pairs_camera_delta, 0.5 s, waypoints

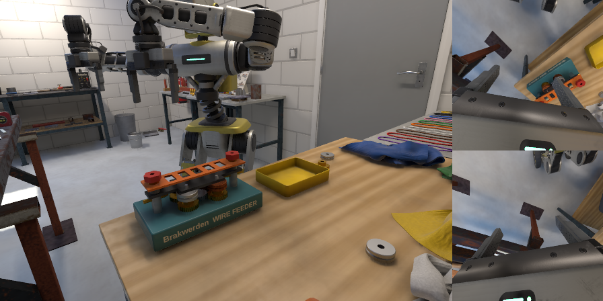R -503 -229 926, 5 95 32, 94 7 -34, 110. L -188 -139 673, 5 95 32, 94 7 -34, 110. Base. Camera 327, -5 -95 -32

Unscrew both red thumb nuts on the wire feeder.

R: position x=+0 y=+1 z=-3 rotation rx=+0.1 ry=+0.0 rz=+0.0 | L: position x=+1 y=+1 z=-1 rotation rx=+0.1 ry=+0.0 rz=+0.0 | base forward=+55 left=+6 turn_left=+13.6
